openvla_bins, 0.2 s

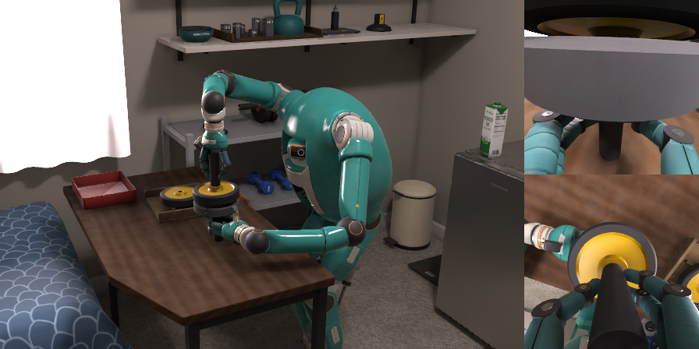R -147 -1 1893, 1 94 35, -80 -21 57, 22, tips 0 -19 145, 12 22 146, -12 18 146. L -143 152 1943, -55 -21 81, 84 -20 51, 25, tips 0 22 145, 12 -21 146, -12 -21 146. Base. Camera 893, 1 -94 -35

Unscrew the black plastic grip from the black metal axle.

128 128 128 127 49 99 16 128 128 128 128 128 128 128 128 128 128 128 128 128 128 128 21 128 128 128 128 128 128 128 128 128 128 128 128
